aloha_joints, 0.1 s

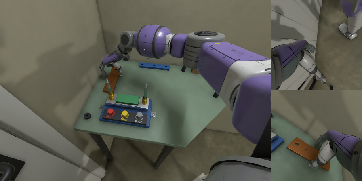R joints 95 43 -81 62 101 -47 -37, 632 -239 847, 0 0 -100, 70 71 0, 73, tips 15 3 124, 23 90 125, 6 91 125, -10 40 66. L joints 2 14 -7 37 -1 -15 10, -34 331 403, -62 17 -76, -78 -7 62, 96, tips 15 12 123, 21 -106 124, 4 -106 125, -13 -107 122. Torso joints 430. Base. Head -36 50. Camera 149 -45 1308, 52 -38 -77, -59 -81 0
[0.033, 0.239, -0.116, 0.654, -0.019, -0.263, 0.168, 1.00, 0.015, 0.012, 0.123, 0.021, -0.106, 0.124, 0.004, -0.106, 0.125, -0.013, -0.107, 0.122, 1.651, 0.758, -1.406, 1.086, 1.757, -0.812, -0.653, 0.76, 0.015, 0.003, 0.124, 0.023, 0.090, 0.125, 0.006, 0.091, 0.125, -0.010, 0.040, 0.066, 0.430, 0.000, 0.000, 0.000, -0.628, 0.872]

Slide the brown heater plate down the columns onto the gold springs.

[0.034, 0.240, -0.116, 0.654, -0.018, -0.263, 0.167, 1.00, 0.015, 0.012, 0.123, 0.021, -0.106, 0.124, 0.004, -0.106, 0.125, -0.013, -0.107, 0.122, 1.643, 0.746, -1.404, 1.071, 1.757, -0.805, -0.661, 0.76, 0.015, 0.003, 0.124, 0.023, 0.090, 0.125, 0.006, 0.091, 0.125, -0.010, 0.040, 0.067, 0.430, 0.000, 0.000, 0.000, -0.626, 0.872]
